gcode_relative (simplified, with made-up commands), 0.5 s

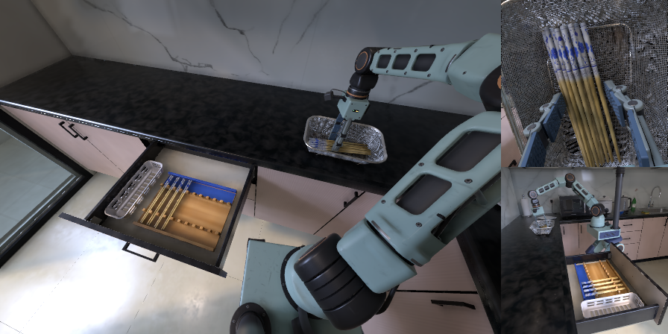R 517 -124 862, -16 1 -99, 99 -2 -16, 62. Base. Camera -8 145 1349, 58 8 -81, 14 -99 0

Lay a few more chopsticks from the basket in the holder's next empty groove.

G91 G1 X0.1 Y0.1 Z-0.8 A0.0 B0.0 C0.0 S46.1
